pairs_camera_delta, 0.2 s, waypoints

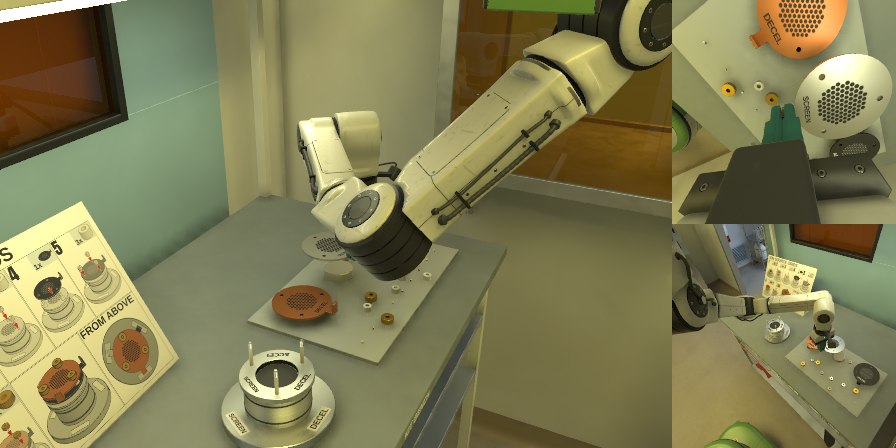R 37 49 1176, 0 89 46, -70 -32 63, 3. Base. Camera 688, 0 -89 -45

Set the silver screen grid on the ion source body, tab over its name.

position x=-40 y=+9 z=-85 rotation rx=-0.1 ry=+22.5 rz=+11.7 grip=-3 | base forward=+0 left=+1 turn_left=+0.0
